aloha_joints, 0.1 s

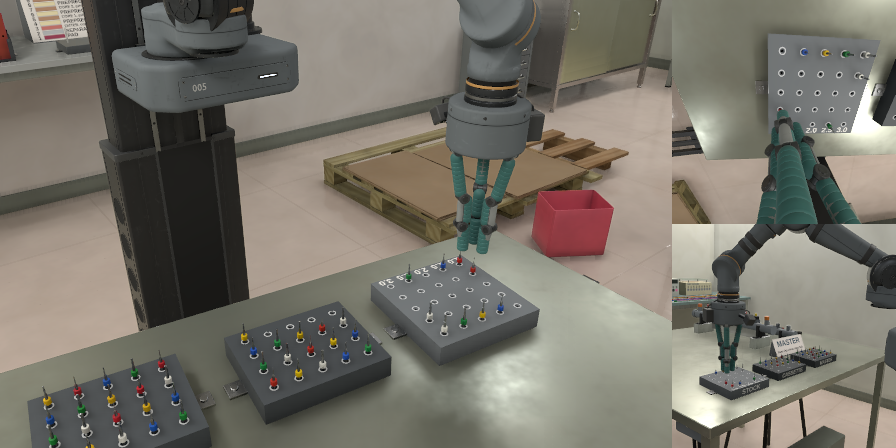R joints 6 -31 53 84 -13 51 -26, 609 165 83, -1 0 -100, 61 -79 0, 15. Torso joints 794. Camera 1087 -406 484, -73 51 -46, 58 81 -1
[0.109, -0.541, 0.928, 1.463, -0.231, 0.886, -0.461, 0.12, 0.794]

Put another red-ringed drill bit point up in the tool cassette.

[0.106, -0.542, 0.979, 1.451, -0.211, 0.832, -0.444, 0.12, 0.794]
